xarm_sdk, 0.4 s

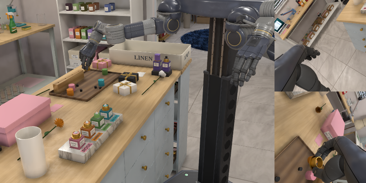R 390 -559 162, 17 -25 -95, 86 51 2, 23, tips 15 27 124, 24 65 125, 7 65 125, -10 41 57, -22 41 52. L 356 400 350, 0 0 -100, -100 0 0, 96, tips 15 12 123, 21 -106 124, 4 -106 125, -13 -107 122, -28 -104 102. Base. Camera 1259 902 737, -59 -70 -40, -75 66 -3
right.set_servo_cartesian([390.0, -558.9, 161.9, 179.0, 17.5, 120.6])
right.set_gripper_position(202)
right.move_thumb(15.2, 27.1, 124.0)
right.move_index(24.0, 65.0, 125.2)
right.move_middle(6.7, 64.8, 125.2)
right.move_ring(-9.6, 41.2, 56.7)
right.move_little(-21.6, 41.0, 52.0)
left.set_servo_cartesian([356.2, 399.7, 349.8, 179.8, 0.0, -90.0])
left.set_gripper_position(850)
left.move_thumb(15.1, 12.0, 123.1)
left.move_index(21.1, -105.7, 124.2)
left.move_middle(4.0, -106.2, 125.3)
left.move_ring(-12.5, -106.9, 121.5)
left.move_little(-28.1, -104.4, 102.2)
base.move(0.0, 0.0, 0.0)

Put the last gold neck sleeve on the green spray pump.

right.set_servo_cartesian([450.0, -446.4, 161.2, 179.0, 17.1, 119.6])
right.set_gripper_position(71)
right.move_thumb(16.2, 40.9, 120.1)
right.move_index(22.8, 57.3, 123.1)
right.move_middle(6.4, 56.9, 122.2)
right.move_ring(-10.6, 42.1, 56.0)
right.move_little(-21.4, 41.5, 51.7)
left.set_servo_cartesian([355.9, 400.2, 349.6, 179.9, -0.1, -90.0])
